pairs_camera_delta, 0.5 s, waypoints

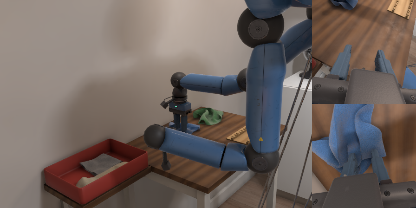R 114 106 1678, 6 94 33, 71 19 -67, 30. L 78 144 1334, 36 19 91, 92 8 -38, 48. Base. Camera 702, -5 -94 -33

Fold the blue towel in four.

R: position x=-1 y=+13 z=+7 rotation rx=-0.4 ry=+0.0 rz=+0.2 grip=+5 | L: position x=+0 y=+1 z=+0 | base forward=+0 left=+0 turn_left=+0.0
